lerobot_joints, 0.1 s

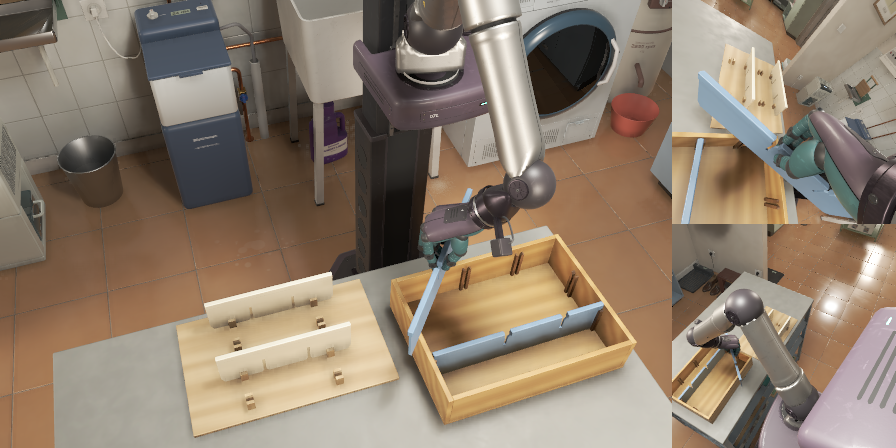R joints 17 41 12 99 137 -69 -36, 458 -163 190, -2 0 -100, -56 -83 1, 0, tips 15 37 124, 21 52 126, 4 50 125, -13 47 122, -27 48 109. Torso joints 842. Base. Camera 1086 -565 1106, -63 22 -74, 35 94 -3
{"j1.pos": 16.6, "j2.pos": 41.1, "j3.pos": 11.6, "j4.pos": 99.0, "j5.pos": 136.6, "j6.pos": -68.6, "j7.pos": -36.2, "grip.pos": 0, "thumb_x.pos": 15.3, "thumb_y.pos": 37.0, "thumb_z.pos": 124.3, "index_x.pos": 20.8, "index_y.pos": 52.3, "index_z.pos": 125.8, "middle_x.pos": 4.1, "middle_y.pos": 50.2, "middle_z.pos": 125.2, "ring_x.pos": -13.0, "ring_y.pos": 47.4, "ring_z.pos": 122.1, "little_x.pos": -27.3, "little_y.pos": 48.4, "little_z.pos": 109.0, "t1.pos": 842.1, "forward.pos": 0.0, "left.pos": 0.0, "turn_left.pos": 0.0}

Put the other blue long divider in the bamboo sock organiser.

{"j1.pos": 13.6, "j2.pos": 45.7, "j3.pos": 12.5, "j4.pos": 89.8, "j5.pos": 148.7, "j6.pos": -79.7, "j7.pos": -24.5, "grip.pos": 0, "thumb_x.pos": 14.5, "thumb_y.pos": 50.2, "thumb_z.pos": 119.5, "index_x.pos": 19.8, "index_y.pos": 43.9, "index_z.pos": 122.7, "middle_x.pos": 4.5, "middle_y.pos": 47.5, "middle_z.pos": 123.2, "ring_x.pos": -12.7, "ring_y.pos": 46.7, "ring_z.pos": 121.8, "little_x.pos": -27.6, "little_y.pos": 48.7, "little_z.pos": 109.4, "t1.pos": 842.1, "forward.pos": 0.0, "left.pos": -0.1, "turn_left.pos": 0.0}
